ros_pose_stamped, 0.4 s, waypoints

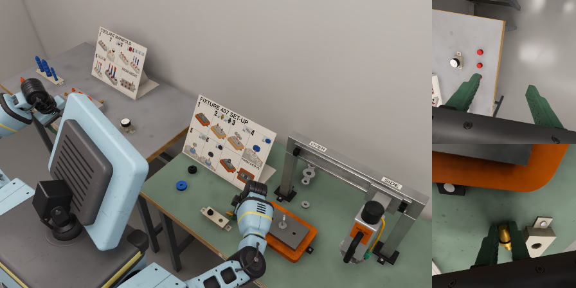R 559 -143 15, -10 36 -93, -96 -27 0, 18. L 356 502 352, 26 7 -96, -95 18 -24, 72. Base. Camera -133 -566 1248, 57 41 -71, 56 -83 -3
right_pose: {position: {x: 0.5587, y: -0.1434, z: 0.0149}, orientation: {x: -0.783, y: 0.593, z: 0.151, w: 0.114}}
right_gripper: {position: 0.0178}
left_pose: {position: {x: 0.3563, y: 0.5018, z: 0.3519}, orientation: {x: -0.636, y: 0.760, z: -0.059, w: 0.121}}
left_gripper: {position: 0.0720}
base: {forward: 0.0000, left: 0.0000, turn_left: 0.000}

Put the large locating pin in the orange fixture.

right_pose: {position: {x: 0.5576, y: -0.1431, z: 0.0189}, orientation: {x: -0.783, y: 0.593, z: 0.152, w: 0.113}}
right_gripper: {position: 0.0000}
left_pose: {position: {x: 0.3562, y: 0.5017, z: 0.3519}, orientation: {x: -0.636, y: 0.760, z: -0.059, w: 0.121}}
base: {forward: -0.0001, left: 0.0000, turn_left: 0.000}
